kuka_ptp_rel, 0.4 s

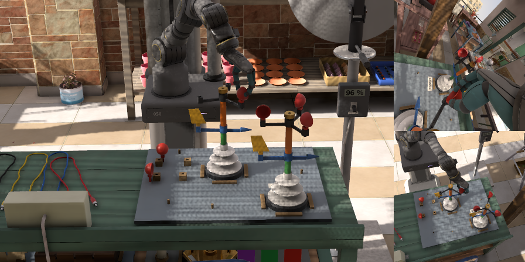R joints -36 39 -32 48 38 69 -35, 570 249 1166, -5 -4 -100, 70 71 -7, 20, tips 12 23 104, 18 51 104, 3 59 106. Torso joints 586. Base. Camera 2282 200 1891, -89 -4 -45, -3 100 -3

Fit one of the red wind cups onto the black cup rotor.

PTP_REL {A1 -1.75, A2 -5.48, A3 0.32, A4 8.22, A5 0.48, A6 -6.04, A7 -3.26}
GRIP(4.0)
